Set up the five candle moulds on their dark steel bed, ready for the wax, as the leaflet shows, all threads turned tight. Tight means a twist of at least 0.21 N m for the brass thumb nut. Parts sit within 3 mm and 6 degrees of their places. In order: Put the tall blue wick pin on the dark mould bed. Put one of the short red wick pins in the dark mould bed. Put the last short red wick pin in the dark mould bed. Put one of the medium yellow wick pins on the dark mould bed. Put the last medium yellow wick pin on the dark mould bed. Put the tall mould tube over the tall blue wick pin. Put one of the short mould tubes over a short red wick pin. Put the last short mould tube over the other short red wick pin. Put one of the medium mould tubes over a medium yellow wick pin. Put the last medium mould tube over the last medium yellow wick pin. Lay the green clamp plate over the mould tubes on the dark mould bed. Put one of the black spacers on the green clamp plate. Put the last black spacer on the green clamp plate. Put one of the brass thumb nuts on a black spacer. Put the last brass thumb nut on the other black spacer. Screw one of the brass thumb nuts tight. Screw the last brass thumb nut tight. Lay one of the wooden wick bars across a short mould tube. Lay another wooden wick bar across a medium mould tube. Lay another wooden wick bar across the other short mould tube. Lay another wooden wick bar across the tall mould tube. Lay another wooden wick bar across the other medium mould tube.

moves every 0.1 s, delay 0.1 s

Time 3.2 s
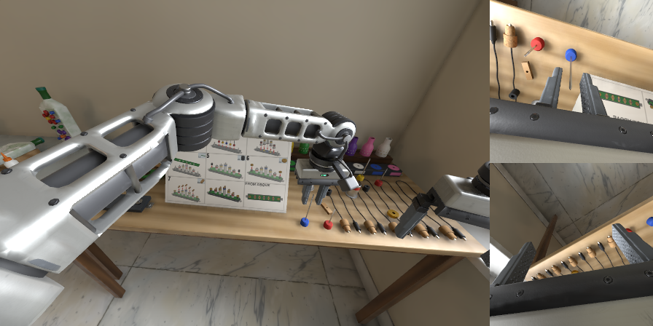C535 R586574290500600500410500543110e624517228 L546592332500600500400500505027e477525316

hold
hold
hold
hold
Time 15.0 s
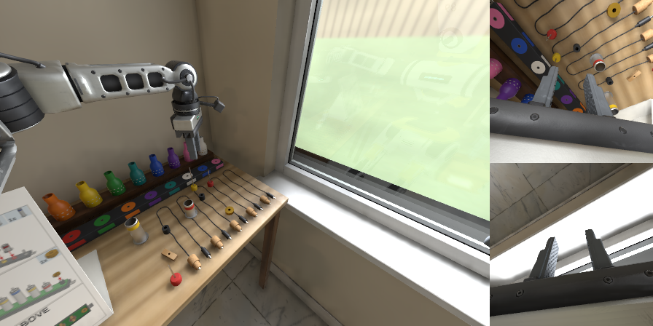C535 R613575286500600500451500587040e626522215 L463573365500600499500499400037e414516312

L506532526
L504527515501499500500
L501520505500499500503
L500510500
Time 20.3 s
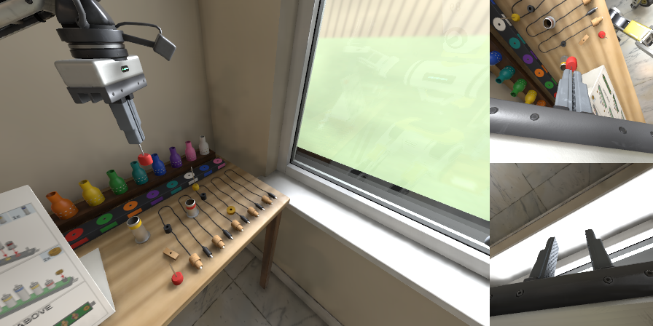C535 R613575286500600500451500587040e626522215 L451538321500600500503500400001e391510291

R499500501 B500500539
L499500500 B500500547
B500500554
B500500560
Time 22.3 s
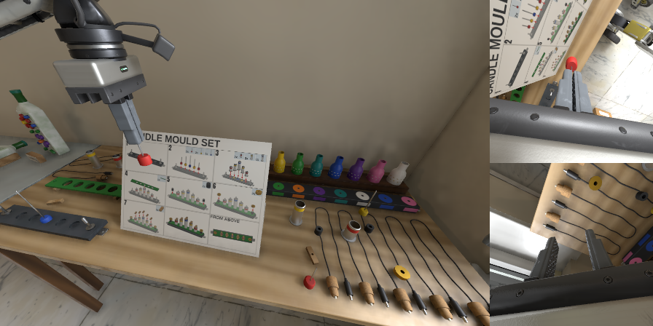C535 R613575286500600500451500587040e626522215 L450538321500600500503500400001e391511291

B500500527
L501499501 B500500518
R501500499 B500500509
L501500500
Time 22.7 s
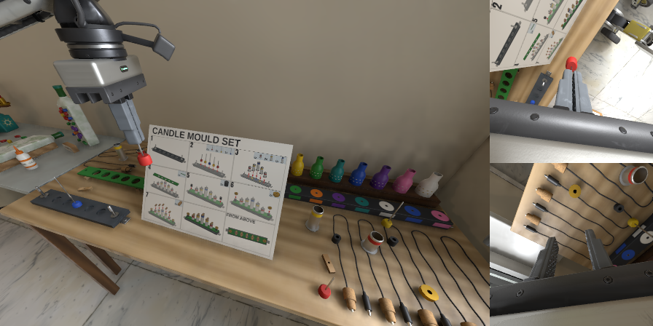C535 R613575286500600500451500587040e626522215 L451538321500600500503500400001e391510291

hold
hold
hold
R500500507 L493505502
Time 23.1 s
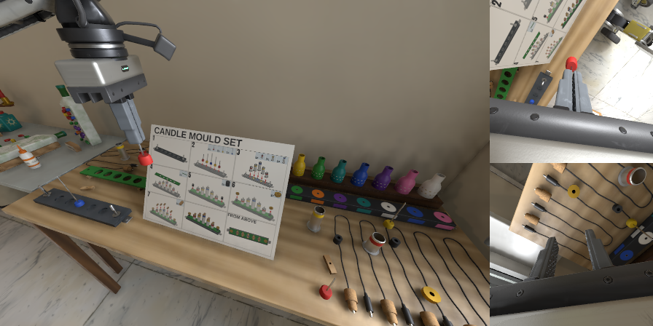C535 R614575286500600500451500587040e626522215 L451538321500600500503500400001e391510291

R500500517 L484512505500499500500
R500500530 L471522510500497500500
R501500541500501500500 L460530514500496500500
R501500547 L453536516500496500500
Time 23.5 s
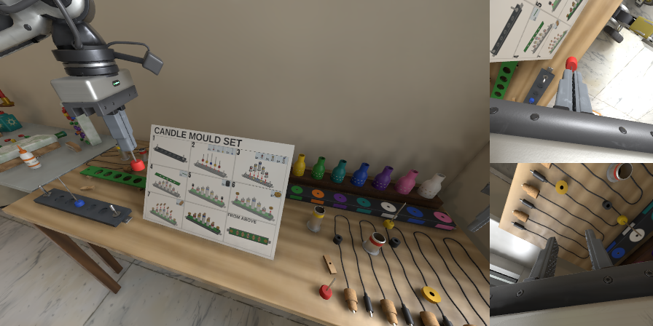C535 R614575296500600500452500588040e625520222 L441545324500600500506500400001e387516288

R501500549 L449538517500496500500
R501500549e481494547 L448538517500496500500
R501501545e479496543 L449538517500495500500
R501500534501501499500 L449539517500495501500
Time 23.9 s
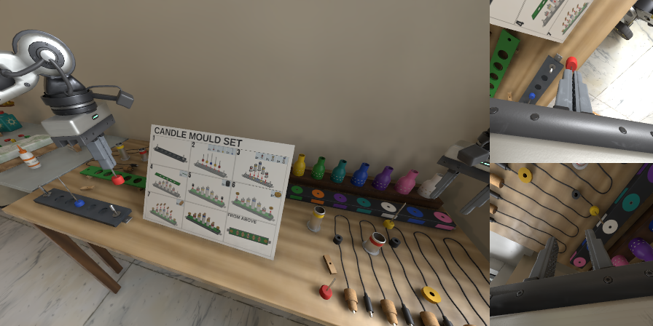C535 R614575317500600500452500588040e619517243 L419561332501600499513499401001e379530278

R501500521 L449538517501496501500
R501500510 L448538517501496500500
R501500502500500500500 L449538517501496500500
L456539516501496501500
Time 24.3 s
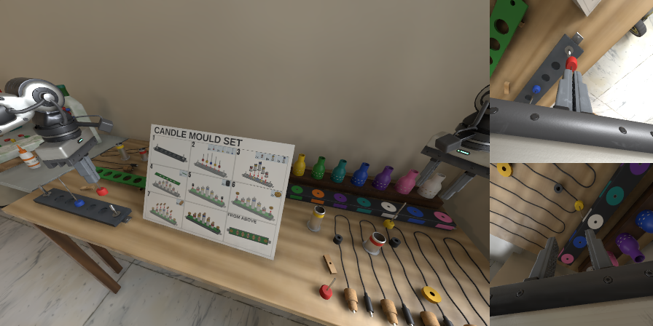C535 R615575325500600500453500588040e614517253 L396579339501600499519499402001e376536271

R500500500 L465539513501497501500
L480532508
L494523504500499500500
L501511502
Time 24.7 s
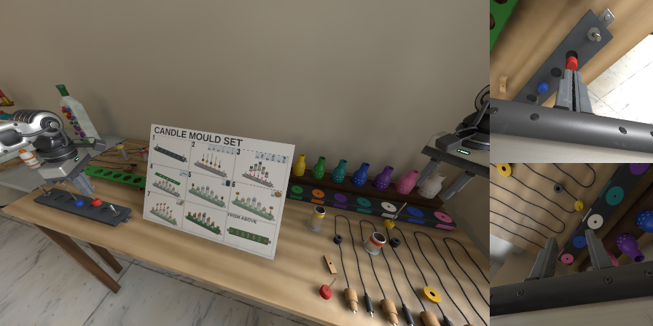C535 R615574325500600500453500588040e614517253 L384593343500600500523500403001e377537271

hold
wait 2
L500500500
L500501500
L500506499
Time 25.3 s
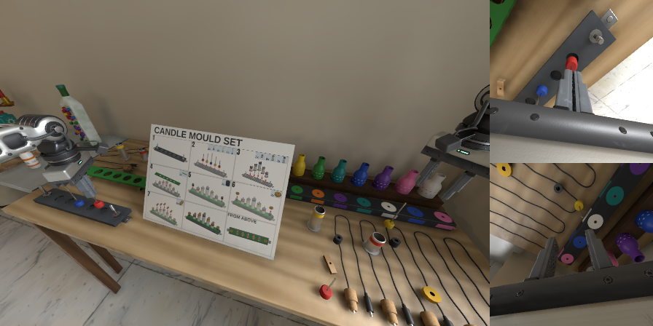C535 R615575325500600500453500588040e613517253 L384596343500600500523500403001e377536272

L500511498
L500512499
L500510500
L500508500
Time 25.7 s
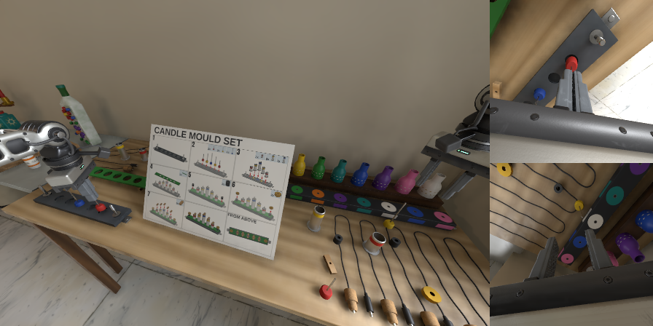C535 R615575325500600500453500588040e613517253 L384600343500600500523500403001e377537272

L500507500
hold
hold
L500501500500500500516
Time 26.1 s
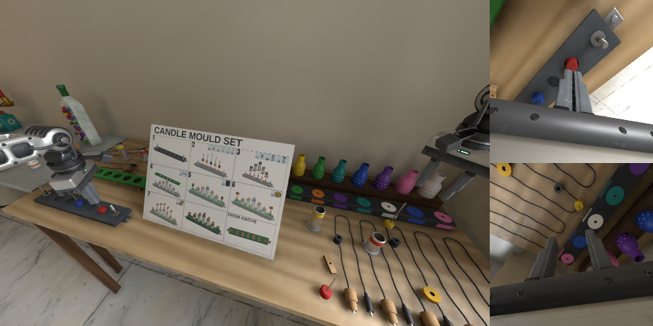C535 R615575325500600500453500588040e613517253 L384602343500600500523500403001e377537272

hold
hold
hold
L500498500
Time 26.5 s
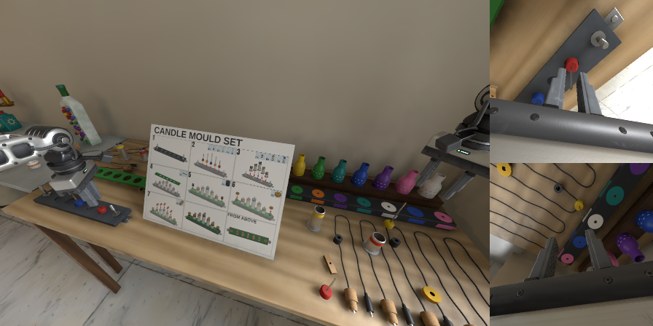C535 R615575325500600500453500588040e613517253 L384603343500600500523500403017e377537272

L500491500
L500481500
L502466499
L507455498
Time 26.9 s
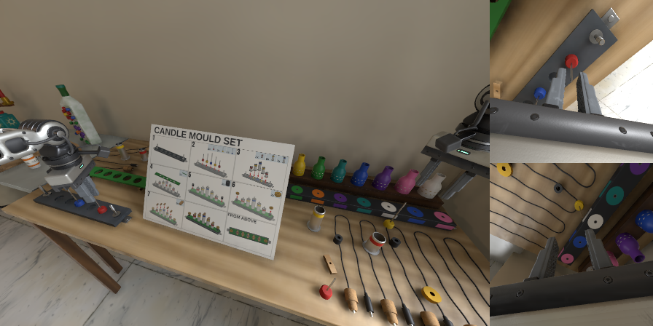C535 R615575325500600500453500588040e613517253 L384597343500600500523500403017e377537272

L523458492
L541469486500500500503
L554484481
L561495479
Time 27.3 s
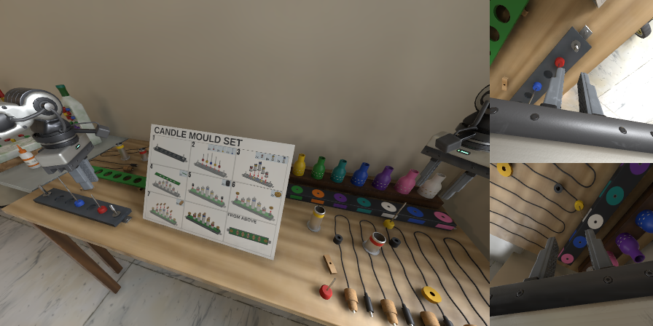C535 R615575325500600500453500588040e613517253 L397580339500600501523501403020e376536270

L564500478
L565501478499499499504
L564501478
L564501477
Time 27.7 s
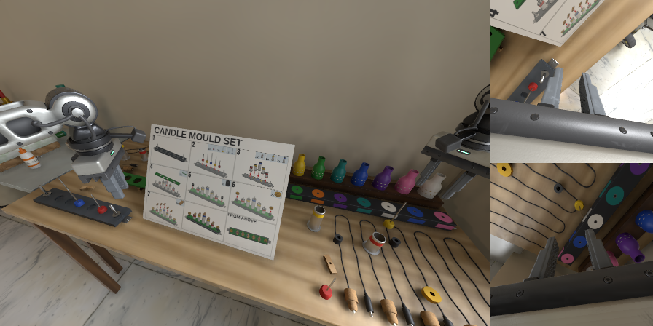C535 R615575325500600500453500588040e613517253 L424580329499600500524500403024e377535274

L565501477e517482532
L565501478500500499504e522476538
L565500478
L565501477499499499500
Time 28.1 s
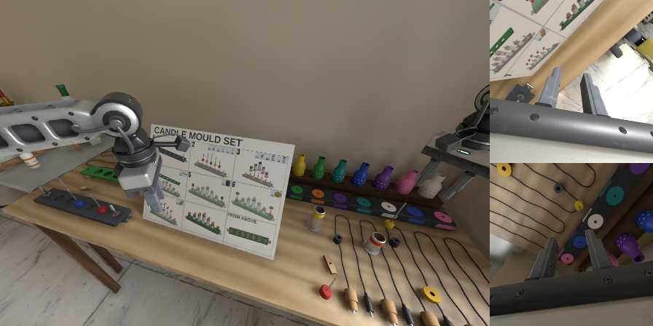C535 R615575325500600500453500588040e613517253 L452580319499600501524501403028e384527288

L565501477
L565501477499500499504e556478543
L565501477499500499500e563479538
L565501477e567482531
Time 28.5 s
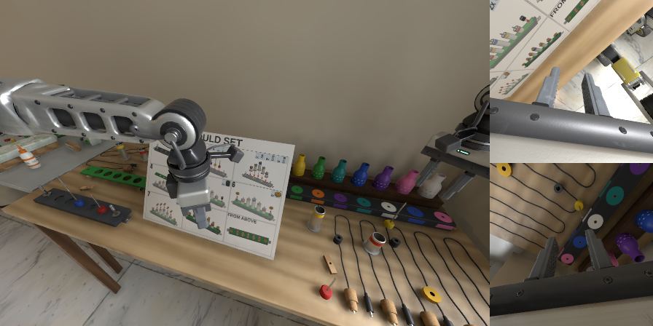C535 R615575325500600500453500588040e613517253 L480580309499600501524501403032e405517307

L565501478e571486524
L565501478499499499504e572491517
L565501477e572494509
L565501477e571496501
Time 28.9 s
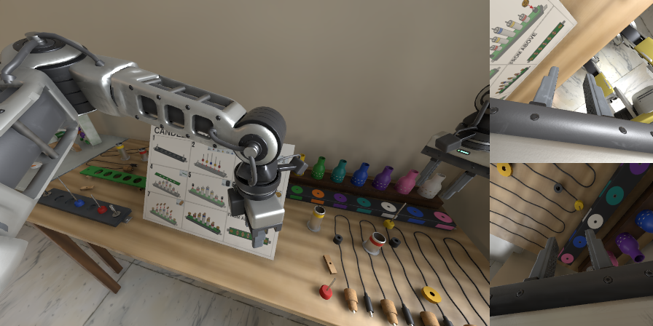C535 R615575325500600500453500588040e613517253 L508580299499600500525500403036e436510318

L565500477
L564502478500499499503
L558509480
L548516484
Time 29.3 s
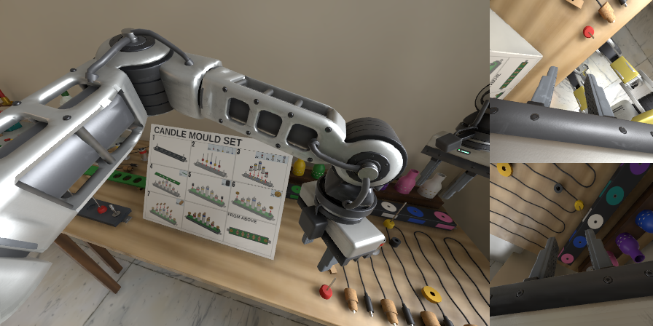C535 R615574325500600500453500588040e613516253 L535580289499600500526501403039e467510316

R500500500 L528520491
L510520497
L502513500
hold
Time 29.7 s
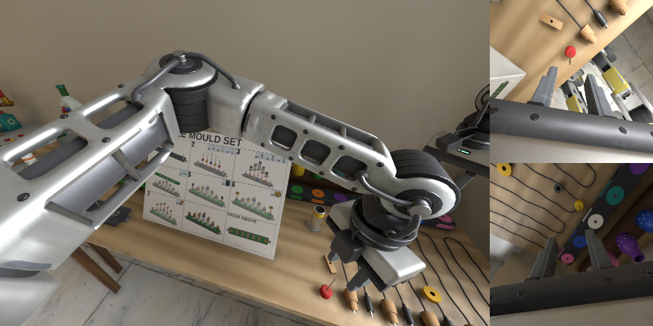C535 R615574325500600500453500588040e613516253 L545588285499600500526500403039e480515312

hold
hold
L500506501500500500493
L500513502500500500488
L499521501
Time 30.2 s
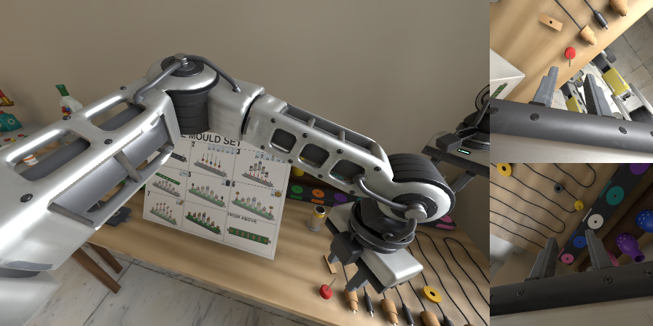C535 R615574325500600500453500588040e613517253 L545589286500600500526500404032e481516312

L499526501
L500525501
L500520500
L500514500
